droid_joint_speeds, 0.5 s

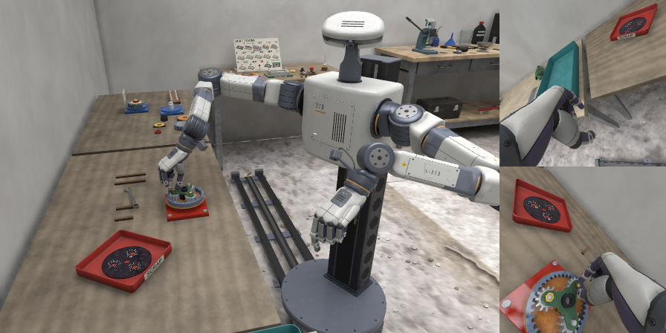R joints 101 68 -114 115 -129 62 -105, 543 -334 80, -1 0 -100, 97 -25 -1, 3, tips 12 33 125, 16 59 126, 7 43 74, -10 40 66, -21 39 59. L joints 64 72 -55 126 64 -75 43, 494 276 163, 0 0 -100, -99 17 0, 32, tips 15 -14 124, 15 -79 126, 6 -43 74, -9 -40 66, -21 -39 60. Torso joints 614. Base. Camera 1109 682 705, -60 -67 -44, -74 67 -1

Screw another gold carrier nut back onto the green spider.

[-0.12, -0.61, 0.14, -0.46, 0.53, 1.20, 1.81, 1.00, 0.006, 0.008, 0.000, 0.000, -0.004, -0.004, 0.000, 0.000, 0.000, 0.000, 0.000, 0.000, 0.000, 0.000, 0.000, 0.00, 0.00, 0.00, 0.00, 0.00, -0.01, 0.00, 0.67, 0.000, 0.000, 0.000, 0.000, 0.000, 0.000, 0.000, 0.000, 0.000, 0.000, 0.000, 0.000, 0.000, 0.000, 0.000, -0.002, 0.000, 0.000, 0.000]
